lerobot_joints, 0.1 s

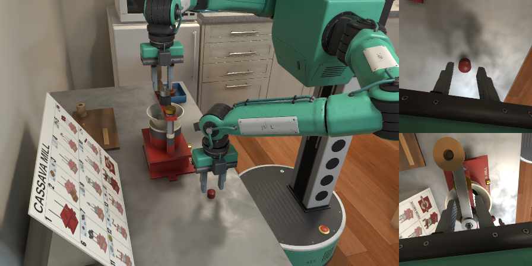R joints 98 -10 -89 56 -84 94 -27, 633 166 241, 0 0 -100, -100 -4 0, 31. L joints 93 65 -113 105 86 -70 -47, 536 390 37, -1 -1 -100, -100 -4 1, 39. Torso joints 590. Camera 772 1031 655, -24 -80 -55, -97 26 5
{"right_j1.pos": 97.7, "right_j2.pos": -9.6, "right_j3.pos": -88.8, "right_j4.pos": 55.6, "right_j5.pos": -83.9, "right_j6.pos": 94.2, "right_j7.pos": -26.5, "right_grip.pos": 28, "left_j1.pos": 93.4, "left_j2.pos": 64.6, "left_j3.pos": -113.0, "left_j4.pos": 105.4, "left_j5.pos": 86.3, "left_j6.pos": -70.3, "left_j7.pos": -46.7, "left_grip.pos": 35, "t1.pos": 590.0}

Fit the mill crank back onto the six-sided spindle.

{"right_j1.pos": 97.7, "right_j2.pos": -9.6, "right_j3.pos": -88.8, "right_j4.pos": 55.6, "right_j5.pos": -84.0, "right_j6.pos": 94.1, "right_j7.pos": -26.5, "right_grip.pos": 36, "left_j1.pos": 91.5, "left_j2.pos": 64.0, "left_j3.pos": -113.2, "left_j4.pos": 104.3, "left_j5.pos": 85.3, "left_j6.pos": -68.5, "left_j7.pos": -46.8, "left_grip.pos": 35, "t1.pos": 590.0}
